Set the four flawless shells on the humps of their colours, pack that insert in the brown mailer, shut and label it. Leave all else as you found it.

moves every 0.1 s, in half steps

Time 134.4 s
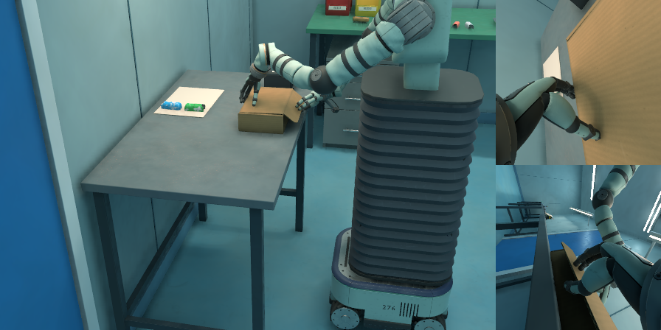C528 R547707750420548465493434425032t513518604i518562605m503563605e626663829 L501698748478592467543478412076t512505604i517415605m504417605e560654682

R478510501510498537500m500497501 Li502504501
R482500502509498525500i500498500 L502498500495502497500
R486484501505500513500t500501500m500499500 L502494502489502494500i503506502
R488468501t500506499i500495499m500498499 L502492502484504493500i503506502
R488456501t499507499 L500492502482508492500i504507502
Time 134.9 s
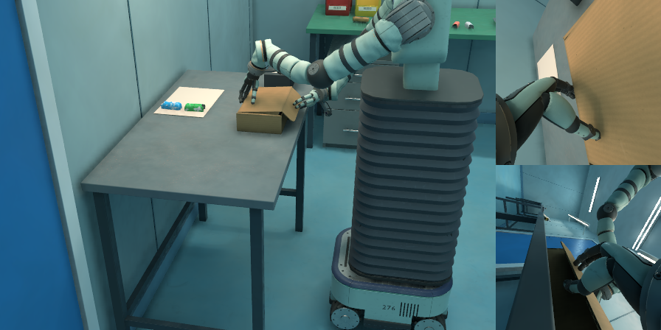C528 R544704750412532466508438422031t515519604i518563605m504562605e624664827 L500697748482589459541468414076t512504604i516414605m504417605e559651686

R484448501502504498500t498506499i499494499 L500492502480510492500i504508502
R480448502i499493499 L502492502482510492500i504508502
R478450503499502496500i499494499 L502494500484512493500i505508502
R476454503499500494500 L502496500489512494500
R477458505500500492500 L502496500491510496500i505508502
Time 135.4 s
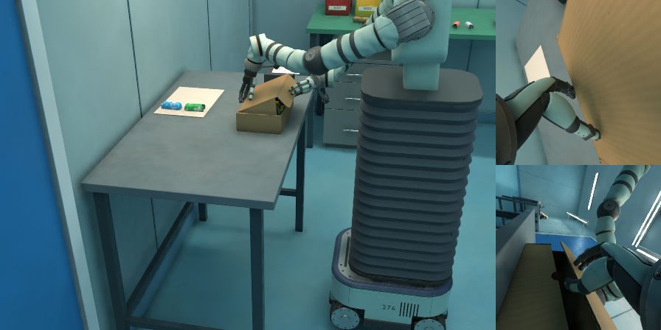C528 R540691751413534466505437423030t515521604i518563605m503564605e623661831 L499696749484584448532455417075t512504604i517416605m504417605e557643695

R480470504500502490500t498501500i500496499m500499500
R485482505499504484500t498495501i500501500m500501501 L505498497496504499500i505507501
R491492504495506464500t497492501i500503500m500502501 Li505507501
R497502503492506444500t497492500i500503500 L507498496500502500500
R498506500491508440500t498494500 L507500496502500500500
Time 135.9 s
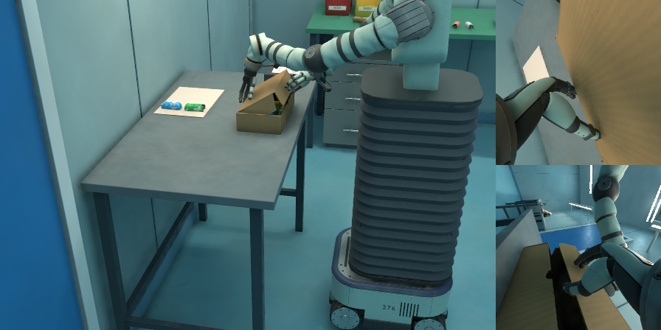C528 R538689752426558466482435426042t513513605i518566605m504569605e624658834 L499695749483583447532453417074t512504604i518419605m504417605e557642696

R499508496492514444500 L505500495504500499500i504505501
R501510496496518454500t500499500 L507500494507498503500
R502512498501518465500m499498501 L509502494511494504500i503504501
R504512499506520478500t500501500m498498501 L509502494513494503500
R504514499510520488500 L509504494513496503500i503504501
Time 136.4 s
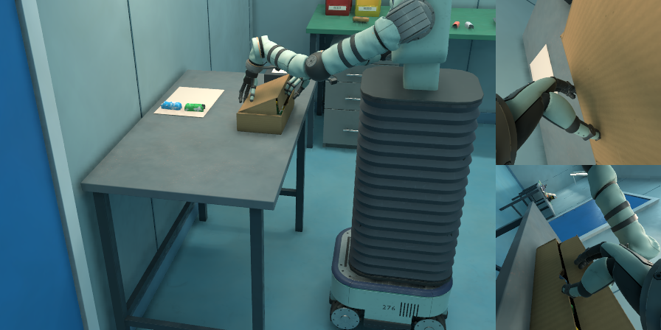C528 R540693751444578474454444431042t513511605i518567605m504567605e635673818 L499696748483587453537461416074t512504604i519418605m504417605e558646691

R506516499509516492500 L509504494513496505500
R506514501505510497500m498499500 L507504494513496505500i502504501
R506514501 L507504494511498506500
R506512501 L507506494509500504500t504499501
R502506500m498501500 L505504495507502503500t505499501
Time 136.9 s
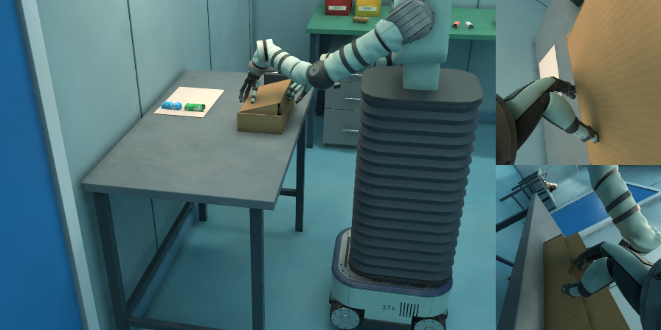C528 R542697751444581481447448433041t513512605i518567605m504564605e641677811 L500697748480590461542472414076t509506604i519418606m504417605e559651686

L505504495t506498501i501503501
Rm498503501 Lt506498501
Lt507498501i501503501
R500492500t500503500i500497500m499499501 L503500495t506496501i501501500m500503500
R512476498t500509500i500492500m500496500 L503478495t504491500i500499500m500508500
R526456499502500500500t500511500i500489500m500495500 L507452494504502499500t503488500m500512500
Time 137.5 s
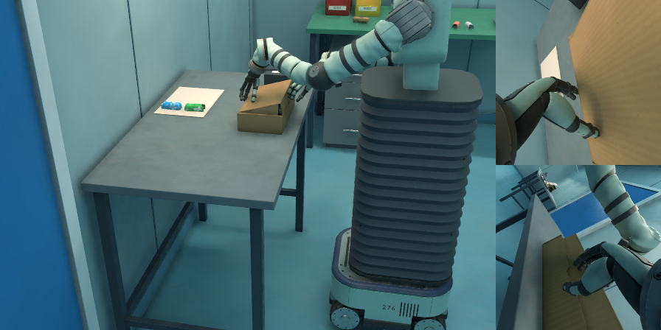C528 R544694751445581482447448433032t513517605i518562605m503561605e642677811 L500694748480590462542473413067t513499605i518416606m504422605e559652685

R542444514515494501500t500505500i500495500m500495500e522492518 L519438494508512500500t500490500m500512500e484492464
R548444535528484504500t500504500i500496500m500495500e512474555 L533442493511522502500t500490500m500507500e478490443
R536464556539474508500t500505499i500497500m500498500 L543462491513528501500i499507501m500501500e490504443
R521488571549468510500t500502500i500498500m500498500 L545484489513532501500t500499500i500501500m500502500
R512500577553468509500t500505499i500497499m500498499 L545492490515534501500t500498500i500505499m500503500
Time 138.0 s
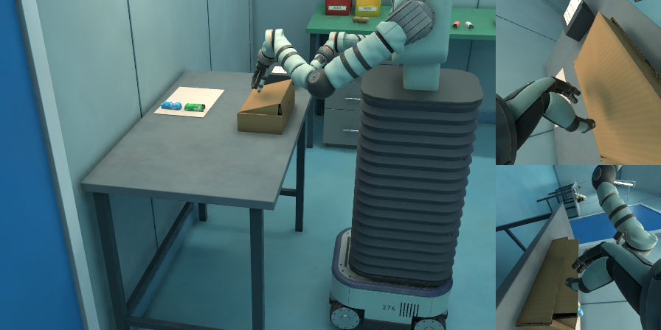C528 R552686765441581498467473410019t513524604i518555605m503556605e643667828 L510684747471593478520484403051t513489605i518419606m504431605e557653672

R512502575553468509500t500499500i500501500m500499500 L545494490515534501500i500508499
R513502571553466509500i500501500 L547494488515534501500i500510500m500502500
R514500567553466509500 L547492488515534501500i500511500
R514500567553468507500e491430545 L545492489515534501500t500493499i500502500m500503499
R514502567553468507500 L544492487515534501500t500499500i500500499m500501500
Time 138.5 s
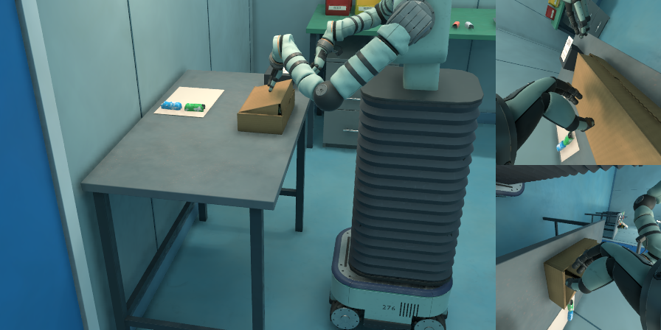C528 R555687784432572515495516401020t513523604i518556605m503556605e639644847 L521683745466594499491496400040t513486605i518432606m504435605e562658659

R512502565551466510500 L545494489515532501500i500501500
R512502567551466510500 L541500489513530501500i500504500m500499500
R513502569553468509500 L529524492508522500500
R513502569553468509500 L517546494506512499500t500501500
R515504572553468509500 L510550498502506500500
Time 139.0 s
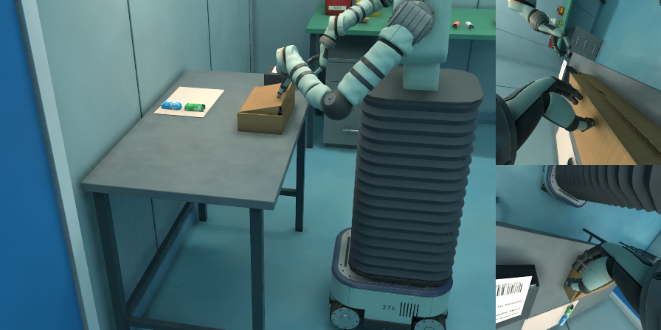C528 R558687806418552523522566428020t513523604i518556605m503556605e640628854 L530689744467593517468506405039t513486605i518434605m504435605e567663652

R514504577553468509500 L503546497
R515504579553468509500 L500536498e518516506
R512506577553468509500 L502526498
R507520562551468510500 L502512498
R500536541549470510500
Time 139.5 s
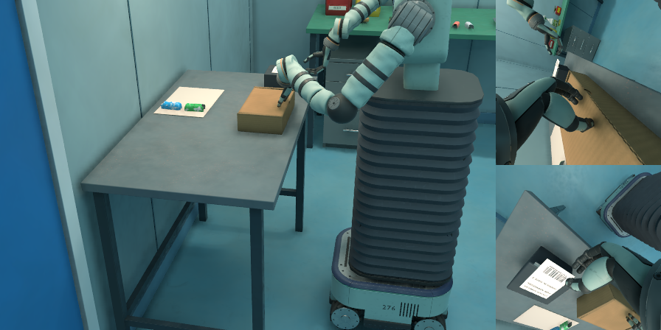C528 R560691825407533516529593478020t513523604i518556605m503556605e646619856 L530696744467593516467505406040t512487605i518434605m504434605e571666653

R496538519539478508500 L500500498t501501500
R495532505526486505500
R498518498513492501500
hold
hold
hold
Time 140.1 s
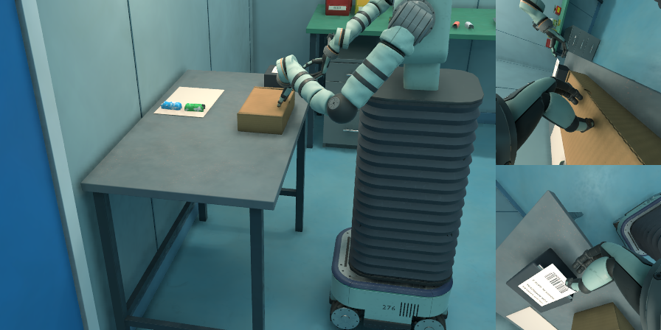C528 R559697827405528512528596496020t513523604i518556605m503556605e646626854 L530696744467593516467505406040t512487604i518434605m504434605e571666653

R484496501 Lt502501500
R466496505
R462498506500502502500
R470498502
R484496501
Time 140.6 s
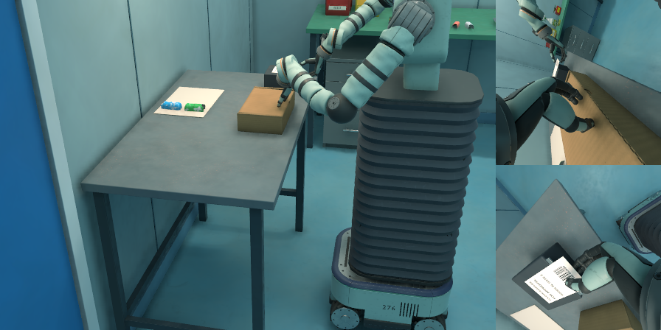C528 R551697828405527513527596496020t513523604i518556605m503556605e641629854 L530696744467593516467505406040t512487604i518434605m504434605e571666653

hold
hold
Rt500502500i500498500m500497500
Rt500505500i500496500m500495500
Ri500496500m500495500
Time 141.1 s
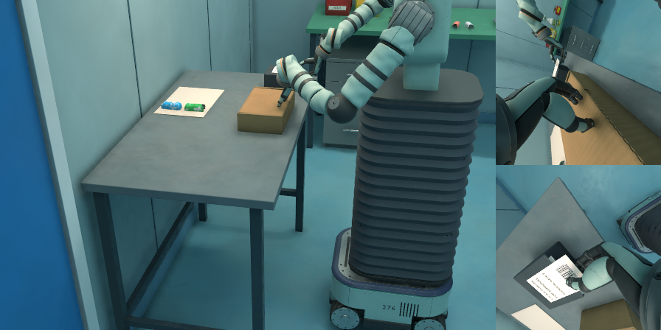C528 R551697829405527513527596496014t513526604i518553605m503552605e641629854 L530696744467593516467505406040t512487604i518434605m504434605e571666653

Rt500504500i500496500m500495500
Rt500504500i500496500m500495500
Rt500504500i500496500m500495500
Rt500504500i500495500m500495500 Lt502501501
Rt500504500i500495500m500495500
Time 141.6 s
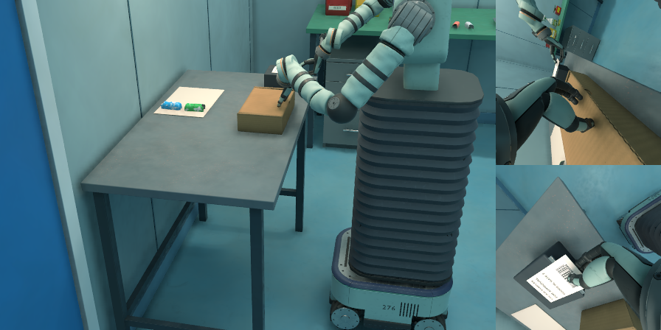C528 R551697829405527513527596496003t513531604i518548605m503545606e641629854 L530696744467593516467505406040t512487604i518434605m504434605e571666653

Rt500504500i500495500
Ri500495500
Rt500504499i500498499m500498499 Lt503501500
Rt501509496i499495497m500496497
R500494498t501513495i499493496m500495497 L500496498
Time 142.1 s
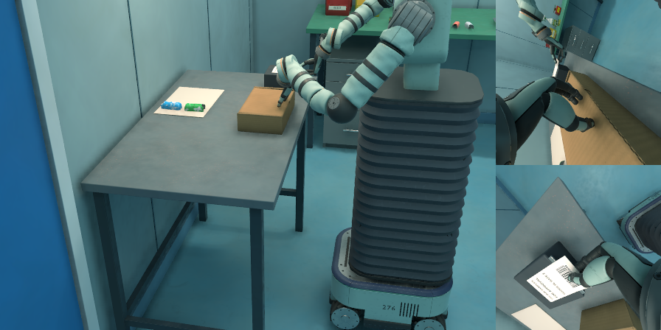C528 R551697829405527513527596496000t513532605i517542605m503542605e641629854 L530696744467593516467505406040t512487605i518434605m504434605e571666653

R500474498t501514494i500495496 L499480496
R501448496i500497497m501498499 L495460495
R500422492i500496497e502454510 L476446491t499500500
R499410484t501511496i499494497m501497498e498452509 L452444484t498500500
R487426456500500498500t501510496m500496498 L432458478
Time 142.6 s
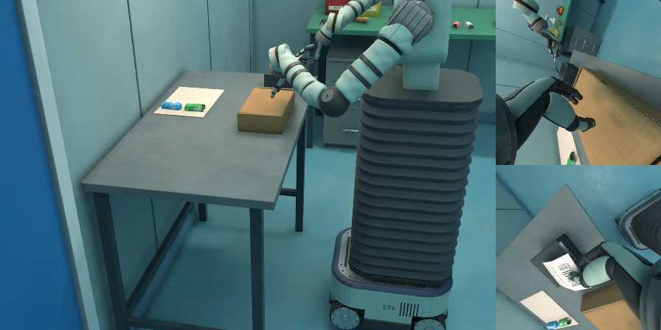C528 R550682827405527513527596496000t513535603i518544605m504543605e641619856 L524686742467593516467505406040t514487605i518434605m504434605e565661653

R474452428 L421474474
R469476411502500498500 L417482475
R468492405501500496500 L423484475
R469498402499500496500 L445486481
R469498402 L465488487
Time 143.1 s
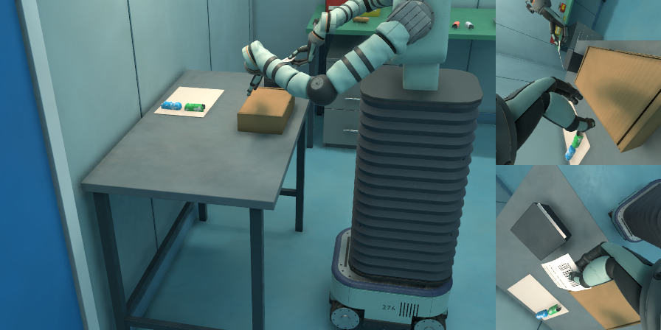C528 R541677801406531513531595496000t513535604i517544605m504543605e623632850 L503681736467593517467505406041t513488605i518434605m504434605e557652655

R471498402500500498500 L484492493500498502500
R471498402499500496500
R470498404499498496500 L502496498
R470498404499498496500e425534426
R470498404499500496500e430530419
